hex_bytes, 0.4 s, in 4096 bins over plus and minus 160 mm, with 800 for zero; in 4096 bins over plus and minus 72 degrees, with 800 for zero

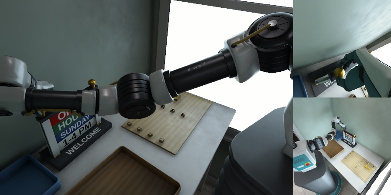R -339 439 530, 0 100 1, -4 -1 100, 21, tips 13 28 124, 24 65 125, 6 64 125, -10 43 56, -22 42 51. Base. Camera 698, 2 58 81, 100 -3 0

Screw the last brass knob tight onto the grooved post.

80D8088098037FA613B237B66E984580F89481A80088B81D8057F0800800800800800800800
